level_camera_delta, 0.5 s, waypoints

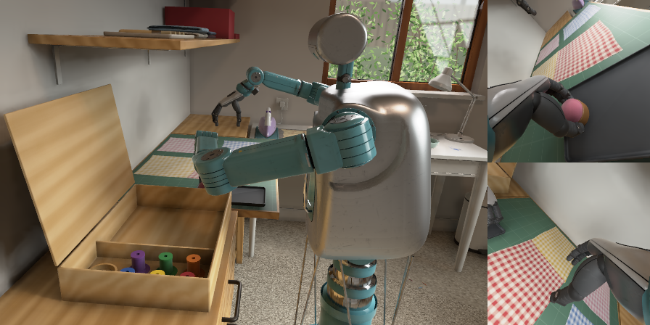R -54 340 1488, 0 100 0, -100 0 -2, 73, tips 15 3 125, 21 91 125, 4 91 125. L -115 504 1192, 0 100 0, 25 0 -97, 47, tips 15 -14 124, 24 -76 125, 6 -76 125. Base. Camera 532, 1 32 95, 100 -4 0

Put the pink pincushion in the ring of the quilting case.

R500500500500500500499t500501500i500500500m500500500 L500470500500500500486t500486498i499509499m500508498 B500500500
